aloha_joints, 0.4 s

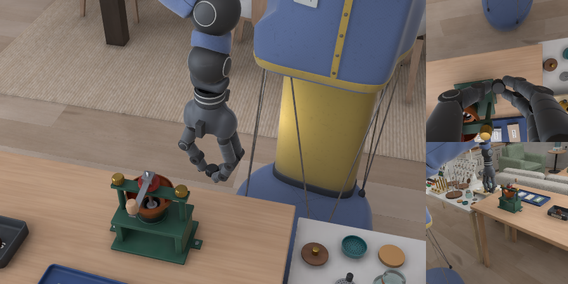R joints 119 31 -116 122 -68 16 91, 631 -100 159, 0 0 -100, 4 100 0, 19, tips 0 -21 176, 15 20 177, -15 20 177. Torso joints 581. Camera 1332 227 925, -68 -31 -67, -41 91 0
[2.083, 0.534, -2.020, 2.135, -1.191, 0.272, 1.594, 0.12, 0.000, -0.021, 0.176, 0.015, 0.020, 0.177, -0.015, 0.020, 0.177, 0.581]

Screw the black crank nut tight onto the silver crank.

[2.131, 0.540, -2.027, 2.112, -1.198, 0.333, 1.259, 0.02, 0.000, -0.011, 0.172, 0.015, 0.011, 0.174, -0.015, 0.013, 0.175, 0.581]
